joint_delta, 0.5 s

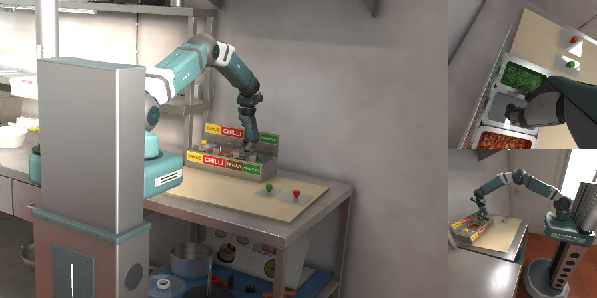R joints -2 59 59 61 115, 730 52 913, 24 56 -80, -30 -74 -61, 0, tips 37 51 117, 21 42 64, 5 43 113. Torso joints 656. Base. Camera -958 -843 1395, 84 48 -25, 51 -86 5

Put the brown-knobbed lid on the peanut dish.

R500507506486500500t497499500i500499501m500499500
